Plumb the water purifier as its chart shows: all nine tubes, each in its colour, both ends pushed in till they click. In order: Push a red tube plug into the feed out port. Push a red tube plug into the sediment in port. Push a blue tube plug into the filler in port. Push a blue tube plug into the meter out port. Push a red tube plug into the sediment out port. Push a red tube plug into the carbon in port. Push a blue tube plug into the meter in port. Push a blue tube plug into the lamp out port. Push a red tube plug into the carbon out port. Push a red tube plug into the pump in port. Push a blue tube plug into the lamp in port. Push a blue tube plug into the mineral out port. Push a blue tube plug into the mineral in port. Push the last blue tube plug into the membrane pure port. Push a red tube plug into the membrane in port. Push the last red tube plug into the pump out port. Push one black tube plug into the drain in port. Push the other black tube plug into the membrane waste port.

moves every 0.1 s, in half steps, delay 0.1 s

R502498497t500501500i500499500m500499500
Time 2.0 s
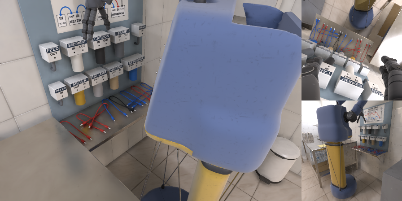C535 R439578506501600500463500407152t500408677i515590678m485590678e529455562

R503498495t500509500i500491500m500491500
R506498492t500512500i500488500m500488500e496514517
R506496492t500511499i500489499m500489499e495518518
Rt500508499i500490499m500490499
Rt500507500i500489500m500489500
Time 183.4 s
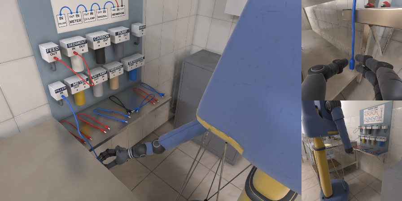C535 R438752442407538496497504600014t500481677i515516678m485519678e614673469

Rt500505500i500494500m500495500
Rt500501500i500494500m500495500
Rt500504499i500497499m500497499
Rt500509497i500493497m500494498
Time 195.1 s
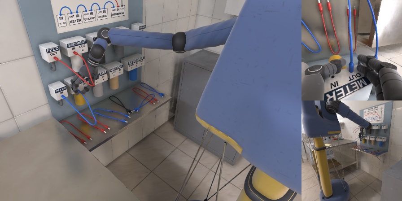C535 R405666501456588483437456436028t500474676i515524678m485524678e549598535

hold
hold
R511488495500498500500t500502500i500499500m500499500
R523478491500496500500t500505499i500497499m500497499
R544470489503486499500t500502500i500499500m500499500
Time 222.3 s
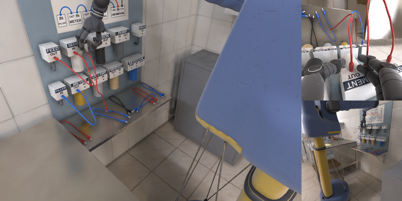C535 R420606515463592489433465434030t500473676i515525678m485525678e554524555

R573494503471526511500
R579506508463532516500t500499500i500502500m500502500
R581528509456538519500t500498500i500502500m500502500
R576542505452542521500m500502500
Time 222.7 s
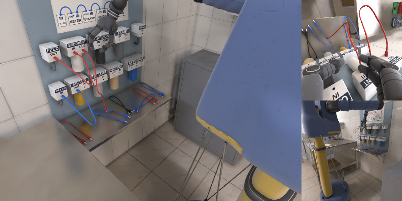C535 R435605516451584479426447458036t500470676i515529678m485528678e575535568

R564558502452540518500t500498500i500502500m500502500e648620535
R547574498454538517500e630614518
R532586495457536517500t500499500e614622502
R520602492458536515500e595634487
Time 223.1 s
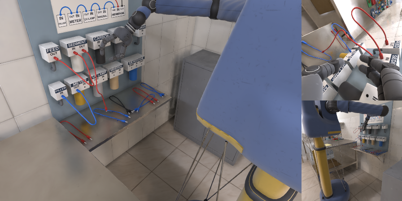C535 R447618517434569471428431500040t500468677i515531678m485531678e603558575

R513608492461534515500e586636476
R509610490463532516500e576632467
R509612490463532516500e571628459
R508610491463534516500e564624452
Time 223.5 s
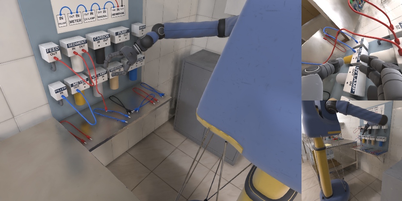C535 R449643515420552472440430540041t500468677i515531678m485531678e623590569

R509610490464534514500e560622444
R509612490464534514500e553620437
R508614488464534514500e546618428
R509618487463536516500e540620419
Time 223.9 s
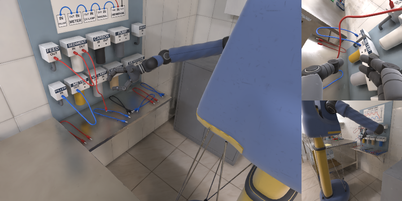C535 R451662514411540478456439566041t500468677i515531678m485531678e631608561

R506620487463536516500e532620410
R503628485461538515500e521622398
R498622484464536514500e507610396
R496610485469532513500e497596401
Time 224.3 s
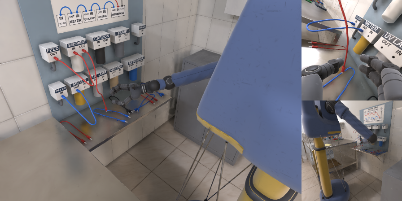C535 R452687512404528492480458589041t500468677i515531678m485531678e637632544

R494582491479524510500
R496556492487516505500
R496528495493510503500
R498510496
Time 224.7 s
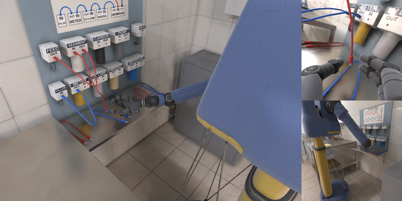C535 R451702511402522502495471596041t500468677i515531678m485531678e636646528

hold
hold
R493500496t500501500i500499500m500499500
R486504495499500502500t500503499i500497499m500498499
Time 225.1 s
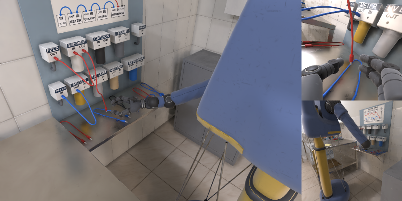C535 R450703511402522503497471596041t500468677i515531678m485531678e636648526

R473506497t500503500i500496500m500496500
R462506499501500503500t500502500i500498500m500498500
R458504498t500505499i500496499m500496499
R464506500500500500500t500504500i500495500m500495500
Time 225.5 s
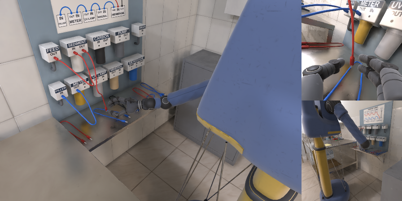C535 R443705511402520503497471596034t500471676i515527678m485527678e629650524

R475502498t500504500e471498500
R486502500500500500500t500503501i500496501m500496501
Rt500504500i500495500m500496500
R498498496t500504500i500495500m500495500
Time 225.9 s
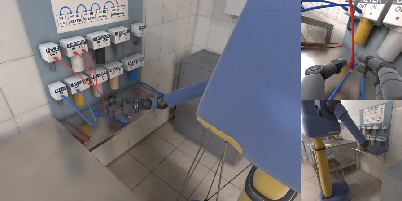C535 R440706511402520503497472596025t500475676i515523678m485523678e625650523

Rt500505500i500494500m500495500
Ri500495500m500495500
Rt500504500i500495500m500495500
Rt500504500i500494500m500495500
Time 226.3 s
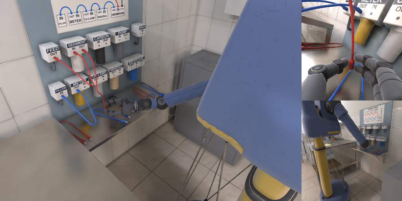C535 R439706511402520503497472596014t500481676i515516678m485517678e625650523

Rt500504500i500495500m500495500
Rt500499500i500494500m500500499
Rt500505498i500496498m500496498
Rt500509497i500493497m500492497
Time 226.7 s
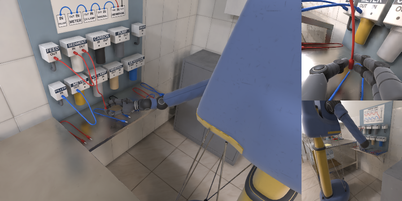C535 R439706511402520503497472596010t500481677i515512679m485515678e625650523

R500498500t500513495i500491496m500490497
hold
hold
hold
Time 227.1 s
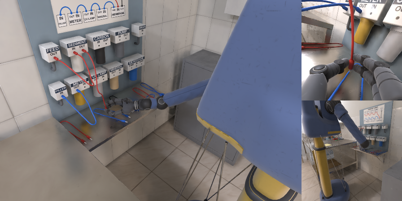C535 R439706511402520503497472596008t500483676i515512678m485514678e625650523

R506482499507494497500t500515494i500489495m500488495
R513464499515488496500t500516493i500488495m500487495
R522436503527476492500
R531416504538466487500
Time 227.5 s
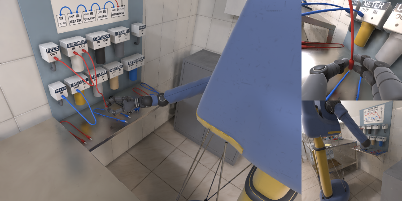C535 R442699511403523497488462592007t500483676i515511678m485514678e628644531

R534400506546460485500
R537392503549456485500
R534394504547456484500
R528394505546458483500
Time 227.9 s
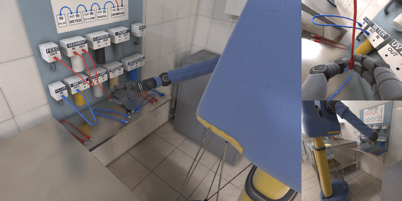C535 R449681512408534482464440571007t500483676i515511678m485514678e631628547

R523398506546458483500e477370584
R517398507544458484500e466368576
R512398511544460484500
R509400511543462483500
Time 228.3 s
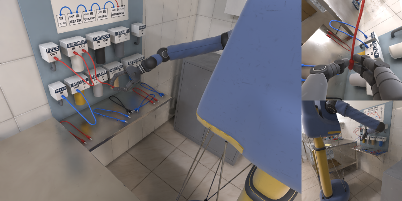C535 R454659514420553471440427531007t500483676i515511678m485514678e626596567

R506400509543462483500
R503400509543460483500e435370538
R502398508543460483500e428366531
R497398512544462481500e422364522
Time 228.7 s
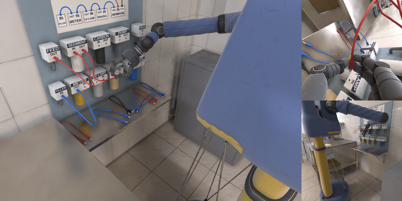C535 R455639517434569470430429491007t500483676i515511678m485514678e615571575

R489400517544462481500e411368510
R475396522546460483500e403364500
R459400532548458482500e386360486
R445410538546460483500
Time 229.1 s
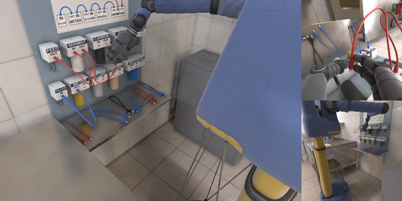C535 R452622522448582477430443456007t500483676i515511678m485514678e602551576

R440426539540466484500
R449446533531474487500
R465468523520484492500
R481484514512492496500
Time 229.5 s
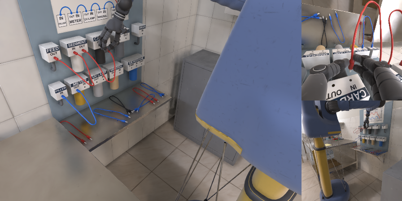C535 R442610530460591488439464429007t500483676i515511678m485514678e582529570

R492492504
hold
hold
hold
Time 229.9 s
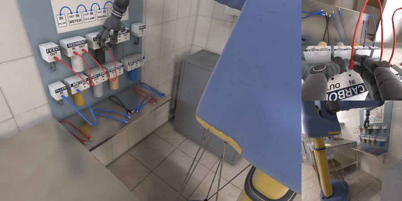C535 R440609532461592490441467427007t500483676i515511678m485514678e578526568

hold
R499498494
R499498494
hold
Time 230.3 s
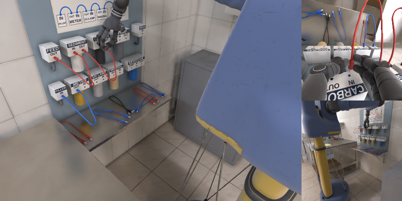C535 R440609531461592490441467427007t500483676i515511678m485514678e577526568

hold
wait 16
R496498499500498500500
R492498504
R490498508e491496496
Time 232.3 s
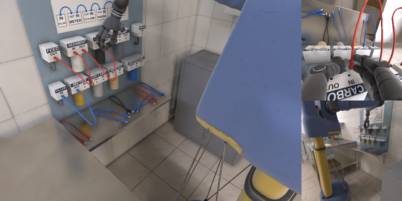C535 R439609532461591490441467426007t500483676i515511678m485514678e577526568

R491498506500498500500
R492496504
R496500502
R496496502
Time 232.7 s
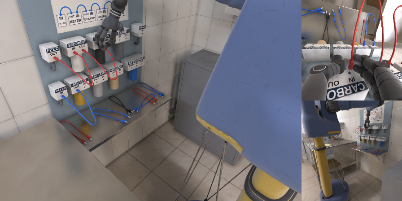C535 R437609534461591489442467426007t500483676i515511678m485514678e576525568

R493496503
R492496504
R492498504
R494498501
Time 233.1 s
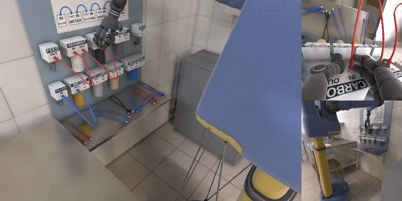C535 R436609535461592489442467426007t500483676i515511678m485513678e575525567

hold
hold
hold
hold
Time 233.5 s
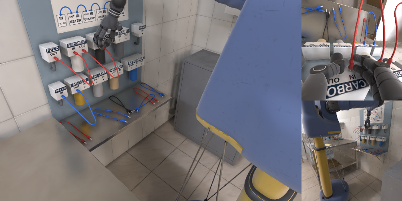C535 R436609535461592489442467426007t500483676i515511678m485513678e575525567

R496498499
R493498503
Rt500511496i500493497m500493497
Rt500501499i500503499m500502499
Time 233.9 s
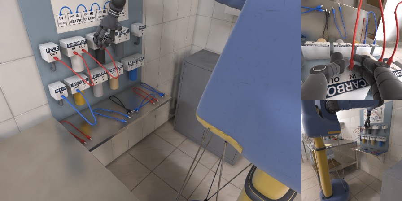C535 R435609536461592489442467426007t500483676i515512678m485513678e574525567

Rt500494500i500510500m500508500
Rt500493500i500510500m500508500
Rt500493500i500509500m500507500
R501496496t500497500i500503500m500503500
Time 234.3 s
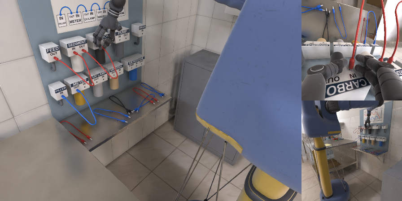C535 R435609536461591490442467426021t500477676i515521678m485521678e574525567

hold
R503498495t500501500
R511500488502508504500
R518502481503516509500
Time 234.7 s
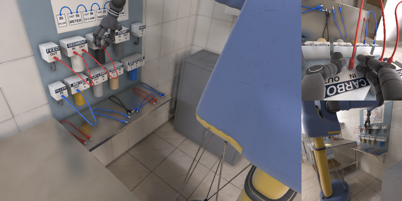C535 R435609536461591490442467426024t500476676i515522678m485522678e574525567

R517502482
R507498490501504503500
hold
Rt500503500i500496500m500497500
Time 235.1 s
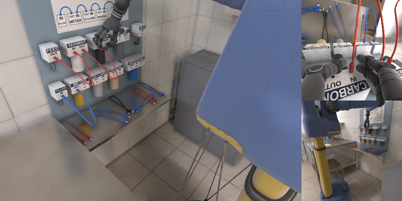C535 R438609534457590494438465430023t500476676i515522678m485522678e578527569

Rt500504500i500495500m500496500
Rt500504500i500495500m500496500
Rt500504500i500495500m500496500
Rt500504500i500495500m500496500
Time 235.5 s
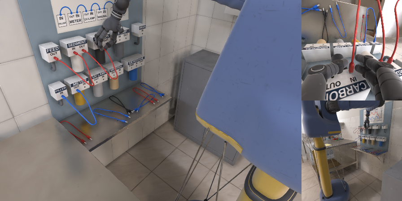C535 R437609534457590494438465430014t500481676i515517678m485518678e578527569

Rt500504500i500495500m500496500
Rt500504500i500495500m500495500
Rt500504500i500495500m500501500
Rt500499500i500495500
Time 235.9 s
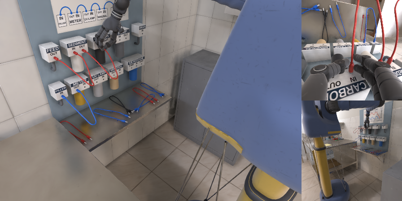C535 R437609534457590494438465430007t500484677i515512679m485516678e578527569

Ri500494500
Ri500493499
Ri500493499
Rt500503499i500496498m500498499
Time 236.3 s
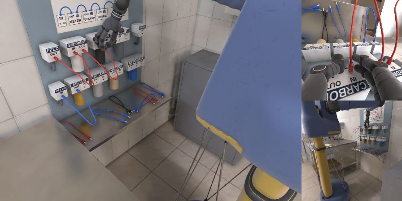C535 R437609534457590494438465430008t500482677i515508679m485517678e578527569

Rt500510497i500492496m500493498
Rt500515494i500488494m500489496
hold
Rt500512495i500489495m500492497
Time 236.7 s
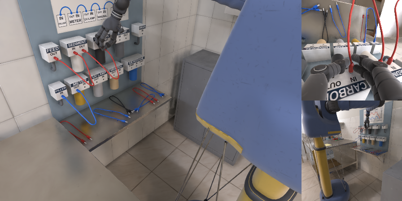C535 R437609534457590494438465430004t500485676i515507678m485514677e578527569

Rt500507497i500493497m500496499
Rt500506498i500494498
hold
Rt500508497i500492497
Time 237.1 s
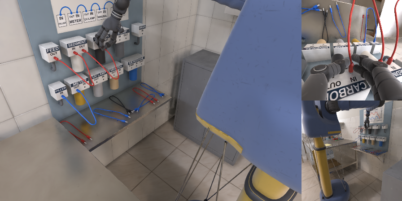C535 R437609534457590494438465430004t500484676i515508679m485514677e578527569

Rt500507497i500493497
hold
hold
R497494498493502493500
R496490499487504487500
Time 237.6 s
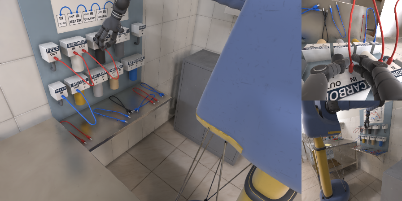C535 R437609534458591492437465431004t500484676i515508679m485514677e577527568

R492492502t500508497
R489496505498500496500t500510496i500491496m500494498
R489496509t500511496i500490496m500493498
R486496510t500512495i500489495m500492497
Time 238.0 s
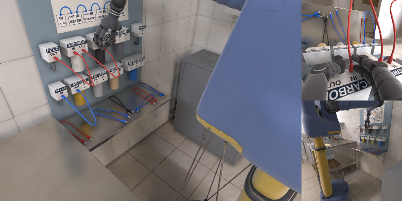C535 R436609535462592489435465433004t500484676i515507679m485514677e574526567

R487498508t500514494i500488494m500491496
Rt500515493i500488494m500490496
hold
R493496503t500515494
hold
R497496498
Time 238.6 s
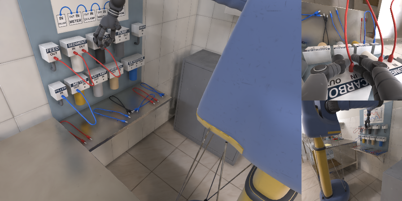C535 R436609536463592489434465433003t500485676i515506678m485514677e573526566

R502498494
R502498494t500509496i500495497m500495498
Rt500498499i500508499m500503500
Rt500490501i500516500m500509501
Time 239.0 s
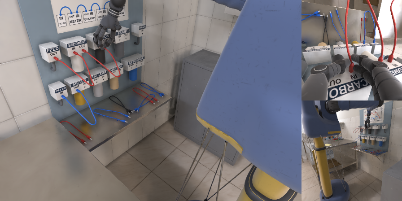C535 R436609535462592489434465433003t500485676i515507678m485515677e574526567

Rt500489501i500516500m500510501
Rt500491501
Rt500496500i500505500m500503500
Rt500499500i500501500
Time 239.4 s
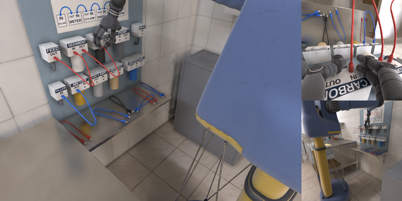C535 R436609535462592489435465433028t500474677i515524678m485524678e574526567

Rt500501500
hold
hold
hold
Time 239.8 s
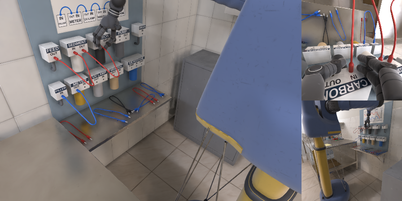C535 R436609535462592489435465433027t500475677i515524678m485524678e574526567

hold
R502496497
hold
hold
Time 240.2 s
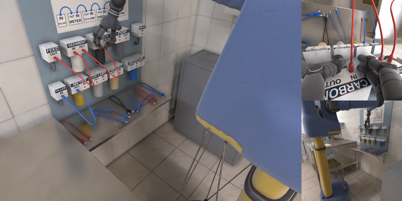C535 R436608535462592489435465433027t500475677i515524678m485524678e574526567

hold
R509488494i500499500m500499500
R518476491500496500500t500501500i500499500
R538466482503486499500t500504499i500498499m500497499e522478507
R556466475507472497500t500501500i500499500m500499500e534466511
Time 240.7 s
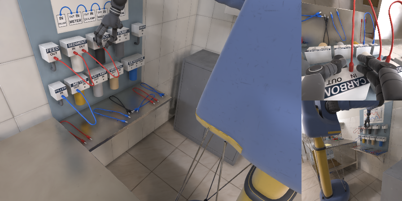C535 R440605534463592488437466430025t500476676i515524678m485523678e578524568

R572472462512454496500
R581480456515440496500
R587490450516428494500t500499500
R587500450517422492500
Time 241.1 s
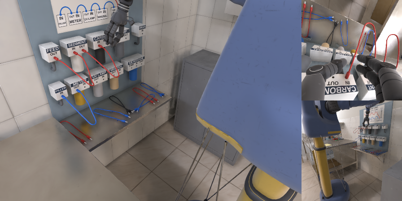C535 R457600526470594485470475408024t500476676i515523678m485523678e586516570

R581516448517420492500
R571534449518422495500e504482498
R560562451517420497500e497494498
R549584453516420498500e487514498
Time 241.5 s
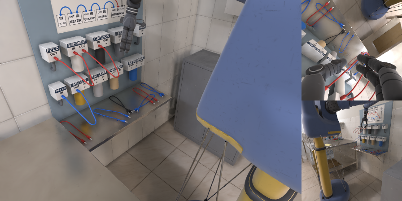C535 R471606517480597483517487402025t500476676i515523678m485523678e588513571

R543602454517420500500
R539608454516422501500
R539614454515422503500
R539614454515420503500e467540492
